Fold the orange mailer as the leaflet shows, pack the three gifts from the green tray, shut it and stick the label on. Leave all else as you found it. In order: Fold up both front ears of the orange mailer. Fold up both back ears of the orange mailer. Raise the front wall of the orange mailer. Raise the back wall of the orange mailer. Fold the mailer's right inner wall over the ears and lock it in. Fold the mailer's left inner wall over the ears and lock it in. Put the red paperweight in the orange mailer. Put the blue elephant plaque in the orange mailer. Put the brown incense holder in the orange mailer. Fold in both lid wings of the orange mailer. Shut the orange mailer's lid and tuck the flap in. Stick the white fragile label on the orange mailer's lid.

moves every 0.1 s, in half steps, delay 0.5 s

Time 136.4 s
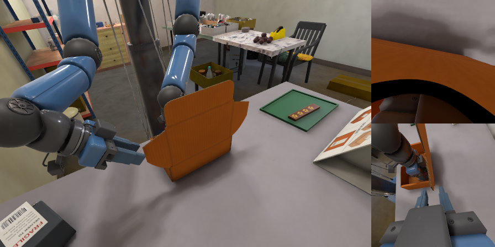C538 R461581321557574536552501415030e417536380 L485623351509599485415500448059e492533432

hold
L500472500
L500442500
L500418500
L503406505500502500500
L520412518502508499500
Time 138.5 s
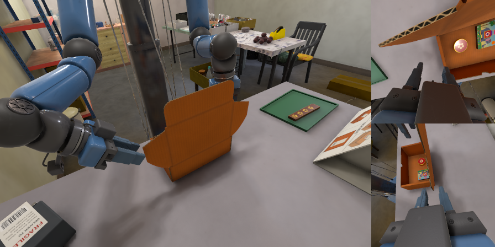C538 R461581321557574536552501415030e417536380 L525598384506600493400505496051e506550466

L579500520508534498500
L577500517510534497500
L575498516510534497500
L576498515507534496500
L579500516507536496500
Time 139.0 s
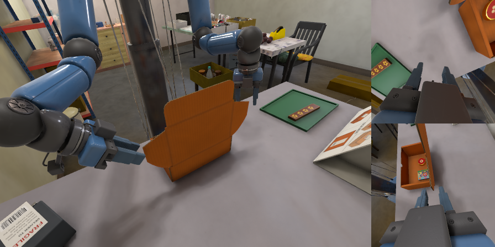C538 R461581322557574536552501415030e417536380 L548598398507600499404507528051e510551470

L580502518508536498500
L587510518508532498500
L595518518507530496500
L596528520507526496500
L595536518505520497500
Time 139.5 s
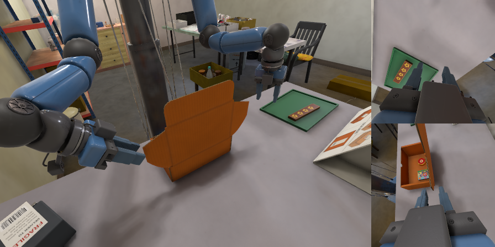C538 R461581321557574536552501415030e417536380 L570598403509600504418505558051e518549466

L594542517503516498500
L589544517503514498500
L572536516502512499500
L552524509502508499500
L525512504
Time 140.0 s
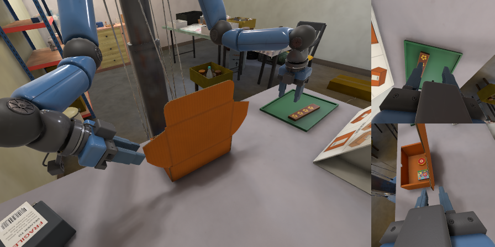C538 R461581321557574536552501415030e417536380 L594602408513599508439502580051e530544460

L507502500
L498500501499500498500
hold
hold
L502510499
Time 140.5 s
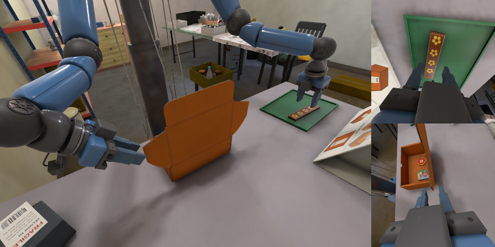C538 R461581321557574536552501415030e417536380 L616613413514599509450499586051e546535454

L502522499
L502528499
L500530500
L500526500
L500522500
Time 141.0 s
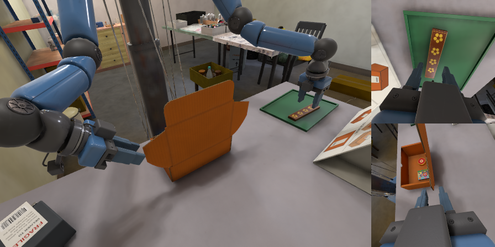C538 R461581322557574536552501415030e417536380 L617613413515598509450500587051e546534454

L499518503
L500512500
L500506500
L500502500
hold
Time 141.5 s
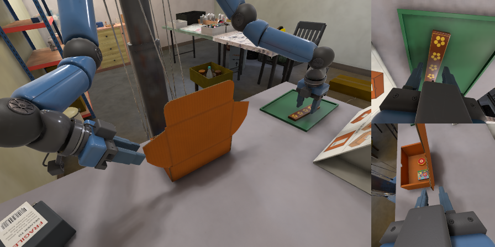C538 R461581321557574536552501415030e417536380 L617620413515598509450500587051e549531452

L500498500500500500497
hold
hold
hold
hold
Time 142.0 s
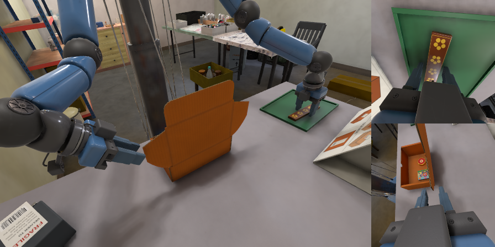C538 R461581321557574536552501415030e417536380 L617624413515598509450500587051e551529451

L500500500500500500497
hold
L498498501500500500497
hold
L500500500500500500497
hold
L500500500500500500497
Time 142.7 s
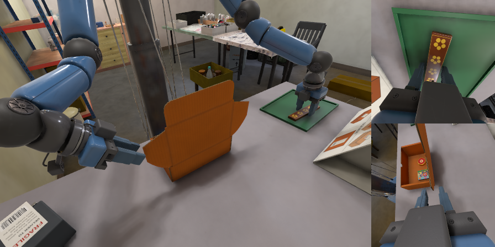C538 R461581321557574536552501415030e417536380 L617624413515598509450500587045e552529450

hold
L500500500500500500497
hold
hold
hold
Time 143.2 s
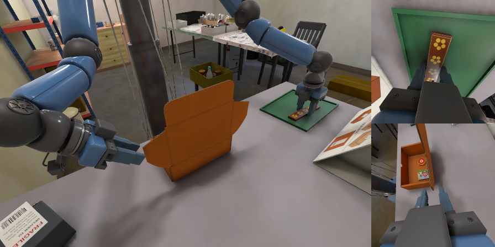C538 R461581321557574536552501415030e417536380 L617624413515598509450500587039e551529450

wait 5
L498484501
L496464500
L480446498
L460434496
L437432491
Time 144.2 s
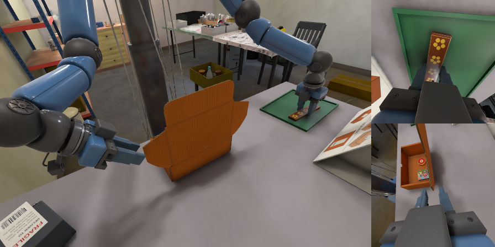C538 R461581321557574536552501415030e417536380 L617624413515598509450500587035e552529450

L420438487501500502500
L409448484
L404458483504500502500
L399474483
L397486482
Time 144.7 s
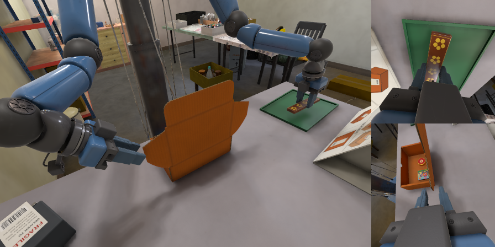C538 R461581321557574536552501415030e417536380 L611611412515598509450500587035e543537455

L392494483504498502500
L392500483
L393502480
L393502480502500503500
L394500479
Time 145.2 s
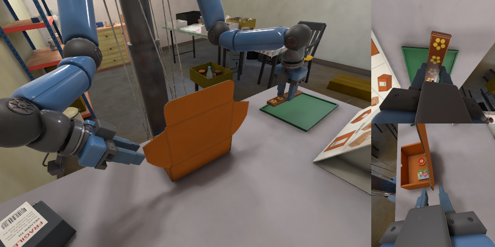C538 R461581321557574536552501415030e417536380 L585599407514598510450498587035e526546461

L395500476
L397500471501498502500
L398500465504498502500
L400500457
L401502454502500503500
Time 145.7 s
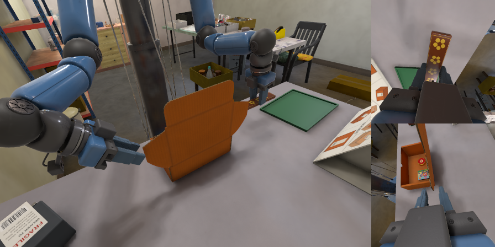C538 R461581321557574536552501415030e417536380 L556599402513598513450495586035e514550465

L403500453
L403500453501500502500
L403500450501500502500
L404498452501500502500
L403498453501500502500
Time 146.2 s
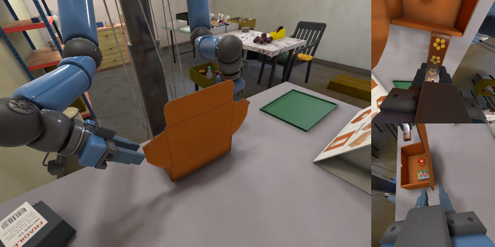C538 R461581322557574536552501415030e417536380 L528599392512598515449493586035e507550463

L405502454502498503500
L424522461
L444548473
L471570487
L492580495
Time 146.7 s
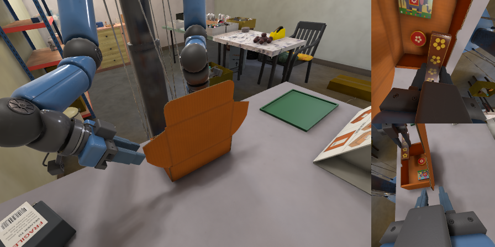C538 R461581321557574536552501415030e417536380 L501599379511598516449491586035e501546451

L502574499
L503560501
L502540499
L500524500500500500509
hold
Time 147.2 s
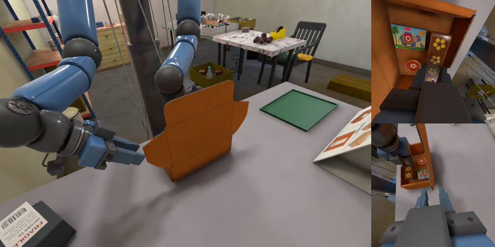C538 R461581321557574536552501415030e417536380 L485611372510598518449490585035e493539439

L501502502
hold
hold
hold
hold
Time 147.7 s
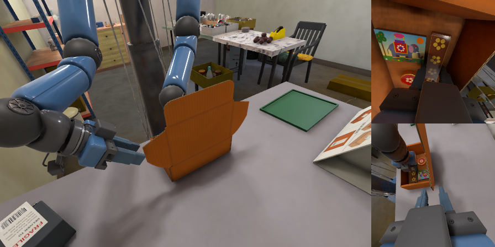C538 R461581321557574536552501415030e417536380 L486623371510598518449490585035e493535434

hold
L500472500
L500444500
L499420503
L502406503
L519408509498500501500
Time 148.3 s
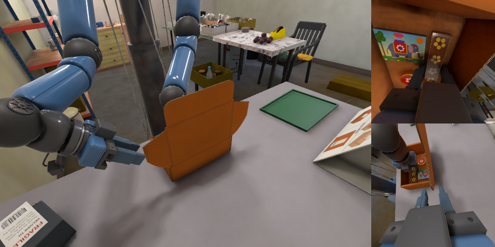C538 R461581321557574536552501415030e417536380 L486624372510598518449490585044e493535434

L542426519499500503486
L565454531498500504500
L583476539496500505500
L591486544494500506500
L593488543494500506500
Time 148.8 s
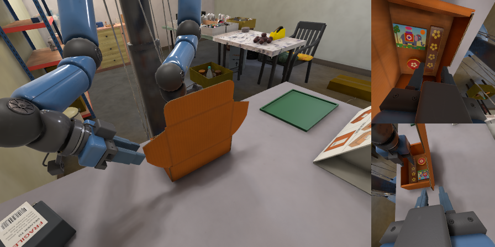C538 R461581322557574536552501415030e417536380 L486605372509598517449490585044e494539440

L591488544496500505500
L591488544496500505500
L590488542496500505500
L590488542495500503500
L592488541493498504500
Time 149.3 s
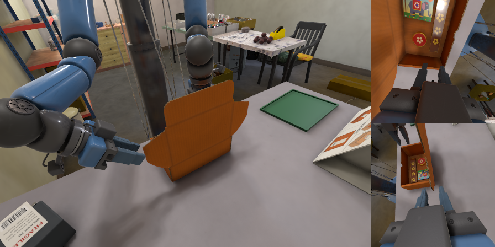C538 R461581321557574536552501415030e417536380 L507595381504599512449492586030e502546452

L590488542494498506500
L590486542496500505500
L590488542496500505500
L590488542496500505500
L591486539496500505500
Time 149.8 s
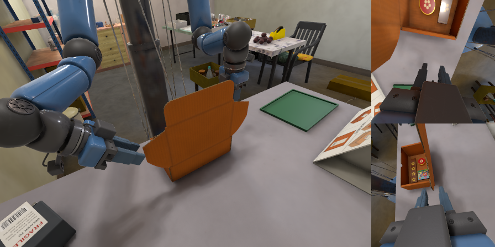C538 R461581321557574536552501415030e417536380 L534592394498600506449494586030e510550465

L591486537493500504500
L590486526492500507500
L579484488490498511500
L565482450488498512500
L548484439489500509500
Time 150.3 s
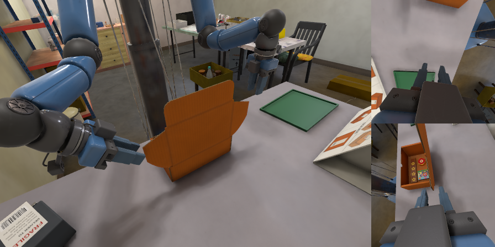C538 R461581321557574536552501415030e417536380 L559588406492600501449495586030e518550467

L529488450492500507500
L511494472
hold
hold
hold
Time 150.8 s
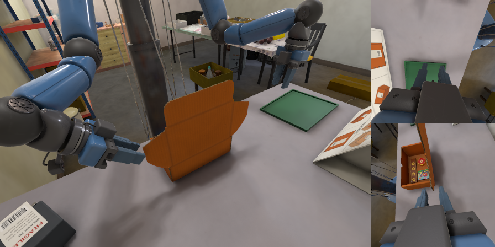C538 R461581322557574536552501415030e417536380 L578584402484598492449498586030e530545461

hold
hold
B500497500
B500487500
L498498501 B501474500
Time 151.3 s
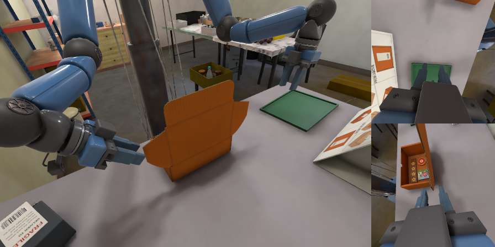C538 R461581322557574536552501415030e417536380 L581583397482598490449499586030e535541457

B502462500
B502453500
B502447500
B502447500
B502452500
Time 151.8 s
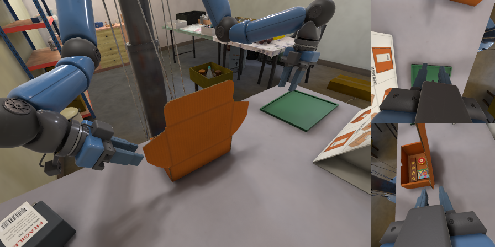C538 R459580320556575536552501415030e415536379 L579584396481598490449499586030e533541456

B502459500
L508502505498500501500 B502469500
B501482500
hold
hold
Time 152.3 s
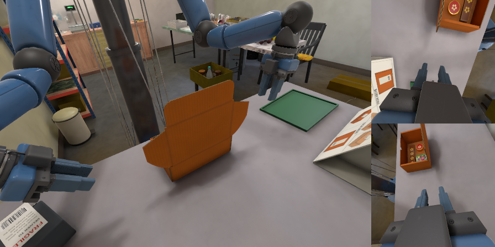C538 R434581304557574536552501415030e393536365 L555583380482598490449499586030e511541442

hold
hold
hold
hold
hold
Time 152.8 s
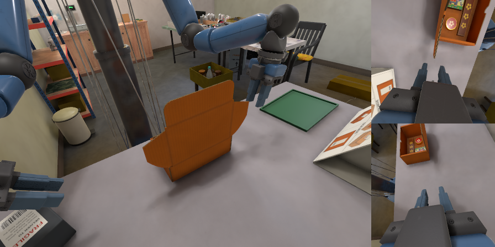C538 R425581298557574536552501415030e381536356 L545583373482598490449500586030e499541434

hold
L502500503
hold
R508498505 L497500499
R523500515 L486500488
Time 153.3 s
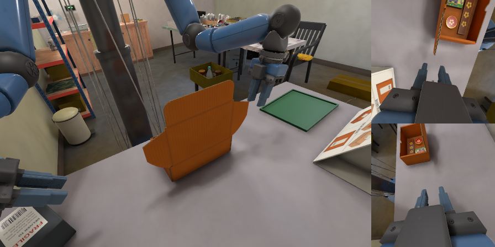C538 R425581299557574536552501415030e382536357 L546583374482598490449500586030e500541434

R540504528 L473502479
R558504540 L465504476500498500500
R572504548 L463504477
R576504550 L466504478
R576504550499502498500 L470504481
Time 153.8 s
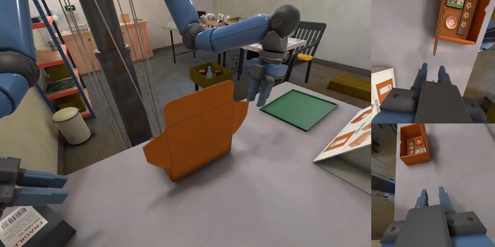C538 R427581299557574536552501415030e382536357 L545583374482598490449500586030e499542434

R574504551 L475504485
R572504548 L482502490
R570508544 L490502494
R564514541
R550526533
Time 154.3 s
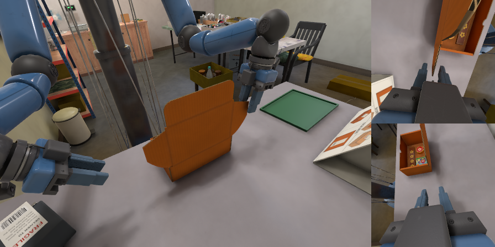C538 R445582311557574536552501415030e387541365 L536585367482598490448500585030e495542433

R535534524498500501500
R523532515
R515522510499500498500
R508510505
hold
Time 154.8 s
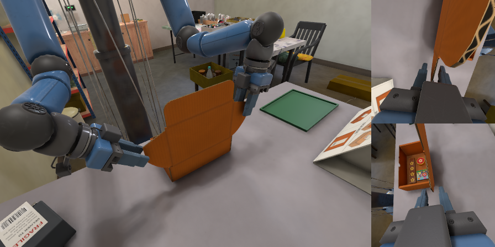C538 R464585324557574535552501414030e393544373 L533585365482598489448500585030e494543432

hold
R500498500500500500477 L501498502500500500476
hold
hold
hold
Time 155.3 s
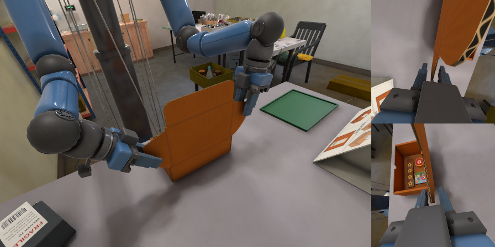C538 R469591327557574535552500414030e394544375 L533585365482598489448500585030e494543432

hold
hold
hold
R499500498500500500497
R500500500500504500500 L498500501500498500500
R498500501500512500500 L497500502500490500500
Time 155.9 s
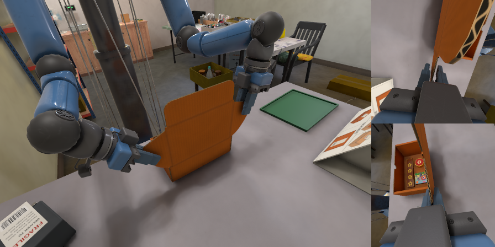C538 R469591327557574535552500414007e394544375 L533585366482598489448500585012e494543432

R497500506499520498507 L494500506500480500500
R494500510497530499500 L492500510500472500500
R495500512500536500500 L490500511500466500500
R496500514500536500500 L490500511500462500500
R498500513500536500500 L489500509500462500500
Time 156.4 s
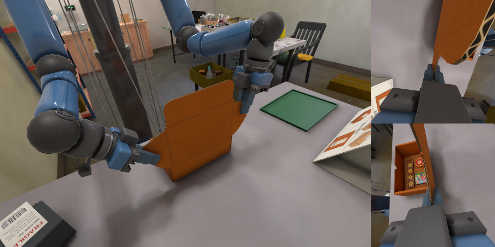C538 R468591327558574534550501413006e394544375 L533585366482598489447500585007e494543432

R499500514500536500500 L488500507500464500500
R499500514500536500500 L490500506500464500500
R499500514498536501500 L488500507500464500500
R501500513497536499500 L488500507500464500500
R502502515499536498500 L487500505500464500500
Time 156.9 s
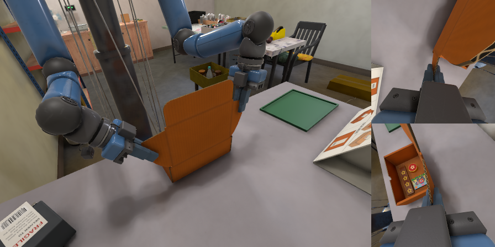C538 R467591329565574515522500403006e388549387 L531585368486598484424500565007e490546437

R504502514499534498500 L487500505499464498500
R504502514499534498500 L486500504499464498500
R504502514499536498500 L486500504500464500500
R505502513499536498500 L485502502498464501500
R505502513497534499500 L485502502497464499500
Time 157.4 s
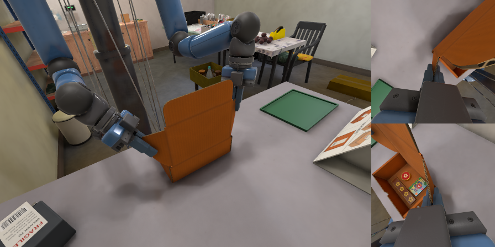C538 R467591333567574491487499401006e381553401 L528585370493598480407500536007e485549442

R505502513497534499500 L485502502497464499500
R505502513498534497500 L486502499497464499500
R507502512498534497500 L486502499497466499500
R507504512498536497500 L486502499496466500500
R509504511497536495500 L486502499496464500500
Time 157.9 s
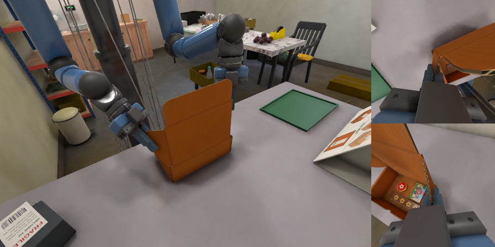C538 R468591336561573468454499411006e374553409 L524585371501597477400501502007e480551447

R509504511497534495500 L486502499496464500500
R509504511497534495500 L486502499494466501500
R508506509496532493500 L486504499490468499500
R504508511489526490500 L487508505485474495500
R500512512483516487500 L488512512481484491500
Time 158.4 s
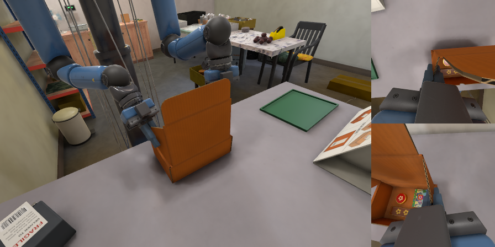C538 R470592340547569445425499434006e372553411 L519586371511596474407501464007e474552452

R494516513475504485500 L489518516476496486500
R491518512472498484500 L489520521472504484500
R490520511470496485500 L489522521471504482500
R492520510470498485500 L491524517470504481500
R492522510470498485500 L491526517472504480500
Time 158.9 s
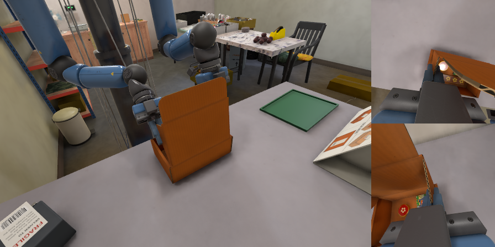C538 R471593343536561430411501455006e374553410 L516587372521593469418499442007e470553458

R492520507472498484500 L493524516473502481500
R494516506478498487500 L494520513478502487500
R498510504486498492500 L496514509488502491500
R499504503494500497500
L498502501499500498500
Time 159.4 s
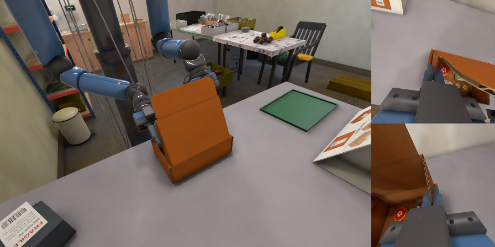C538 R469598346545532417412502453006e368553411 L513593376535576444417497444007e460552479

R500500500 L498502501500500500500
hold
hold
hold
hold
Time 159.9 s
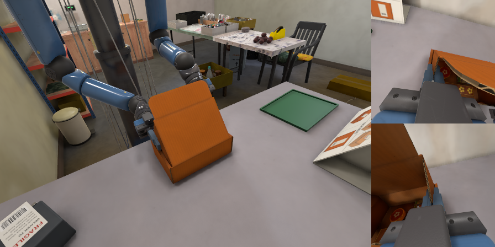C538 R468601347549516414413502451006e370553410 L512596379541563434416498446007e456549490

hold
hold
L498500501500500500517
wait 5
L499494505
L487480522
L482462536502504499500
L492448537509512495500
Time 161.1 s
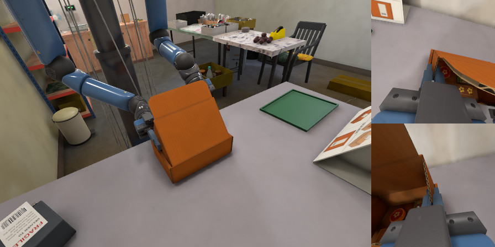C538 R468601347549516414413502451006e370553410 L512597379541563434416498446017e455549490

L505444532514520492500
L518448519516526488500
L525454511518530487500
L527458507518530487500
L530458508518528487500
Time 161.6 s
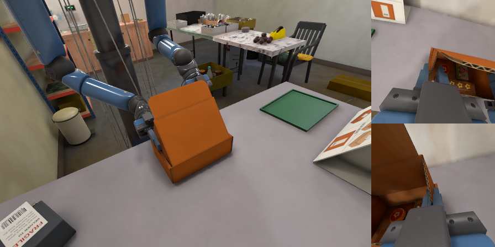C538 R468601347549516414413502451006e370553411 L510592383540563434415498447024e453547495

L529456510520528486500
L529456510520530486538
L526460508518530487500
L521462504518528487500
L512468497521528488500
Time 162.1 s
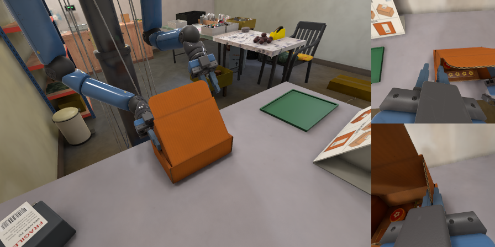C538 R468601347549516414413502451006e370553410 L514578389531569435406514470024e448548490

L503472489521528488500
L491480480518528487500
L480484475518530487500
L476488472518530487500
L474490469519528489500
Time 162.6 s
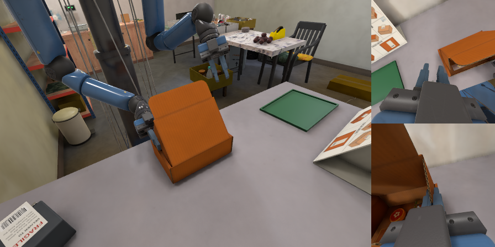C538 R468601347549516414413502451006e370553411 L521567391523577440404529500028e454552477

L470492469519528489500
L463492469518528487500
L452496466518530487500
L443502462518530487500
L434506460518528487500
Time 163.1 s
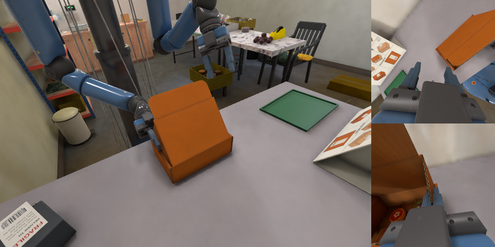C538 R468601347549516414413502451006e370553410 L519561386518584450413538533062e464553468

L430506460519528489500
L428506461519530489500
L437512468515526491500
L460528491510514497500
L481544511505504501500
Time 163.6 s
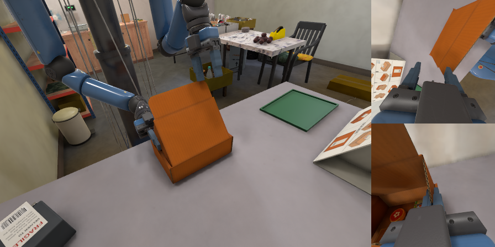C538 R468601347549516414413502451006e370553410 L507560376516591461431539561062e470553458

L491552517506500503500
L495554512508500505500
L500558504506500506500
L505556497506498506500
L508550490506498503500
